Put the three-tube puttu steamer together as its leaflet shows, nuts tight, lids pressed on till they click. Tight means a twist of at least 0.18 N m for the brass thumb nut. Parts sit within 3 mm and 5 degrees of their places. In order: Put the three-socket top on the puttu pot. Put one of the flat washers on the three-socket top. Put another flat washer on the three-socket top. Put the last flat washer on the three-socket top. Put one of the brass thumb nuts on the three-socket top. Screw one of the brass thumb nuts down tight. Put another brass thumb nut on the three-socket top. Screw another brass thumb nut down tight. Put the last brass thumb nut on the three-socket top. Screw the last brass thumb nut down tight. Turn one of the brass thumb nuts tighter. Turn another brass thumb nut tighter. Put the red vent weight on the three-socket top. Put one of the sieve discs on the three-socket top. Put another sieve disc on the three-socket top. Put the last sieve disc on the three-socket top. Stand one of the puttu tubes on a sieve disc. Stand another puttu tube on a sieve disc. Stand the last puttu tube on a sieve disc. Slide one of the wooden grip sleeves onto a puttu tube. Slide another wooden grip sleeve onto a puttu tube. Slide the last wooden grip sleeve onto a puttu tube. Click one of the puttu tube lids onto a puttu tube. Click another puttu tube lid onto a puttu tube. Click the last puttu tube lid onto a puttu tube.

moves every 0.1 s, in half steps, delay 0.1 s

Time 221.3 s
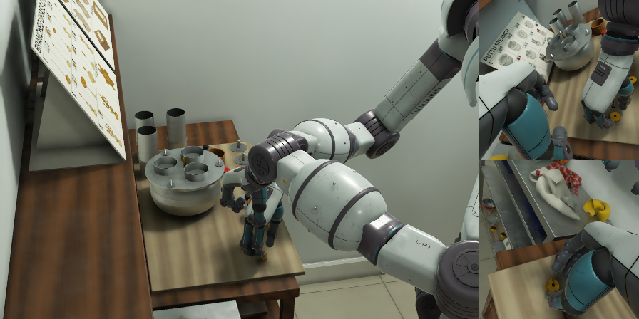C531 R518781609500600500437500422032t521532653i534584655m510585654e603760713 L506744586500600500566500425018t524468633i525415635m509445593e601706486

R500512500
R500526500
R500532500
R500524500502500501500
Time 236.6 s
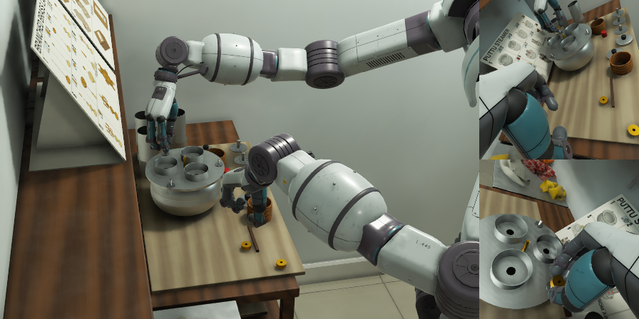C531 R452755690502600498460500408017t522538653i533576655m509575654e565715735 L506744586500600500566500425018t524468633i525415635m509445593e601706486

hold
hold
hold
hold
R500510500
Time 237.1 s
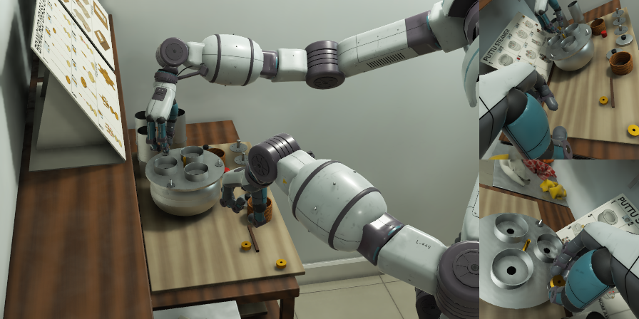C531 R452755690502600499460500408017t522538653i533576655m509575654e566715735 L506744586500600500566500425018t524468633i525415635m509445593e601706486

R500516500500506500500
R500514500501538498500e531540510
R500504500501574498500e553562524
R502504501500594500500
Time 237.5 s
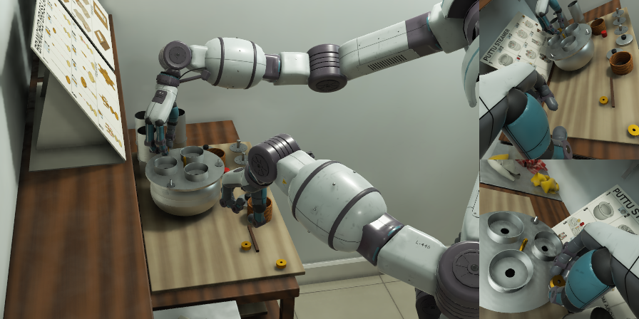C531 R451757690503600498439501421017t521538653i533575654m509575654e570722736 L506744586500600500566500425018t524468633i525415635m509445593e601706486

R502502501499596502500
R500504500501596503500
R500504500502596501500
R501504498502598501500
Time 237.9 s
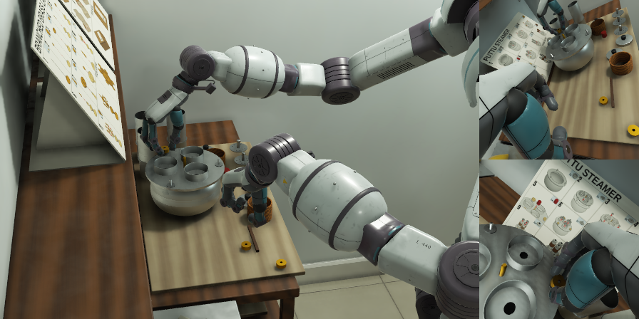C531 R452757690501600496403500475017t521538653i534575654m509576654e579732737 L506743586500600500566500425018t524468633i525415635m509445593e601706486

R501504498502604501500
R500504500504610502500
R498504499504614500500
R498502499504614500500
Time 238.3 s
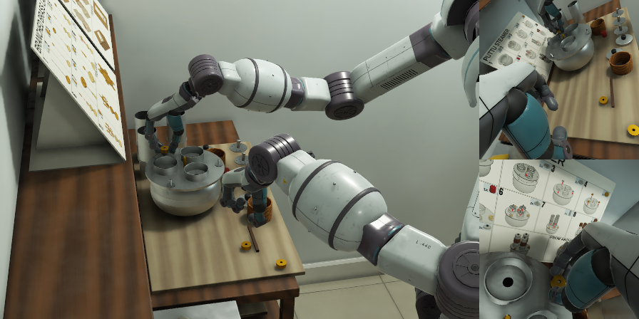C531 R451757690498600496412500547017t521538653i533575654m509576654e577738723 L506744586500600500566500425018t524468633i525415635m509445593e601706486

R498502499505614498500t502508498m500497500
R498502499505606498500
R500502500505570498500
R500502500505530498500
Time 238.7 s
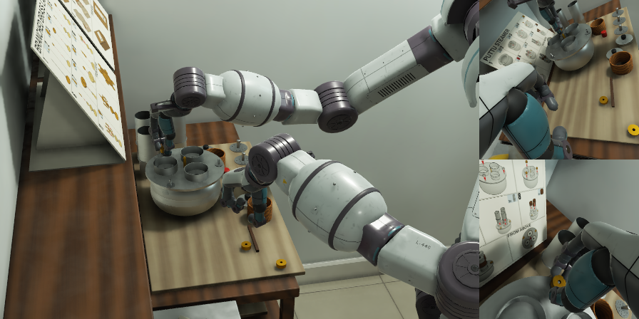C531 R451757690496600498461501592017t521538653i533575654m509576655e569734703 L506744586500600500566500425018t524468633i525415635m509445593e601706487

hold
hold
hold
R499502502500500500500t501504499i500498499m500498499
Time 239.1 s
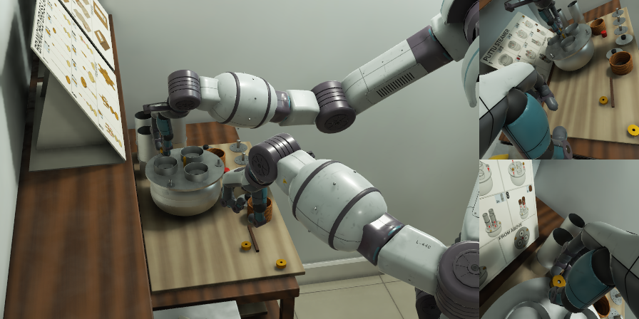C531 R451757690497600499463499593017t521537653i533575654m509576655e568733702 L506744586500600500566500425018t524468633i525415635m509445593e601706486

Rt499500500i500499500m500501500
R499496502500496500500i500501500
R500490500500488500500t500499500m500501500
R503482499502464496500i500502500m500501500e510502540
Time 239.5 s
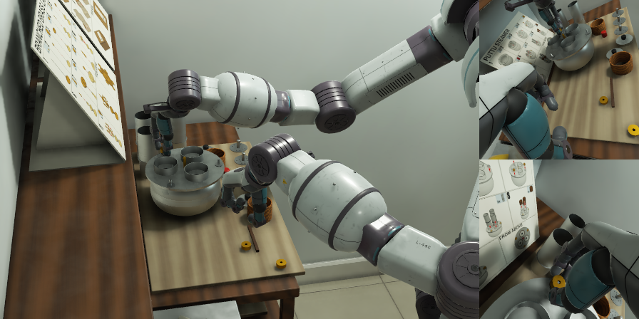C531 R451756690497600499460499592021t521536653i534576654m509577655e569733703 L506744586500600500566500425018t524468633i525415635m509445593e601706486

R504476495501444494500t500499500m500502500e515504558
R505482498500454496500t500498500i500503500m500504500
Ri500504500m500505500
Rt500499500
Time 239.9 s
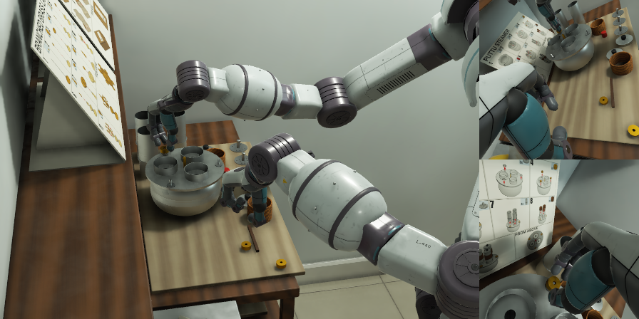C531 R452753690500600500437500577026t521534653i534579654m509581655e571734711 L506744586500600500566500425018t524468633i525415635m509445593e601706486

R497498497i500502500m500501500
R499500497500500500500t501500500
hold
hold
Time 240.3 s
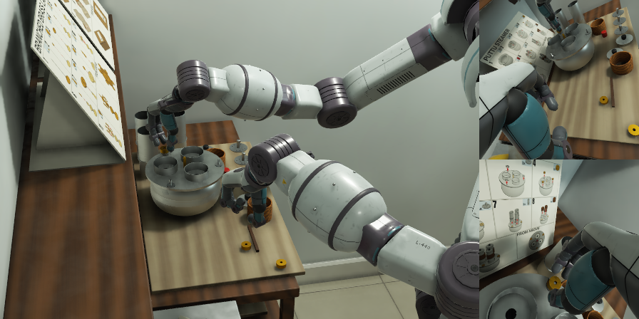C531 R452753689500600500437500577027t521534653i534581654m509582655e571734711 L506744586500600500566500425018t524468633i525415635m509445593e601706486

hold
hold
hold
R502502501500450500500t500503500i500497500m500496500
R503502503500402500500t500505500i500495500m500494500
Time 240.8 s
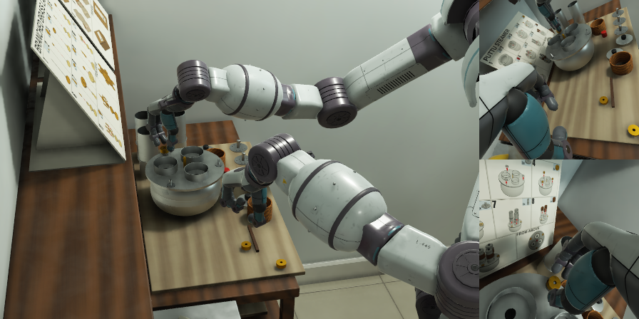C531 R452753689500600500435500576027t521534653i534581654m509582655e572735714 L506744586500600500566500425018t524468633i525415635m509445593e601706486

R506502511500378500500m500494500e544506615
R503496508496380500500t500504500i500495500m500498500e531486605
R502496505496386500500t500504500i500496500m500500499
R499498502493392501500t500499500i499500500m500498499
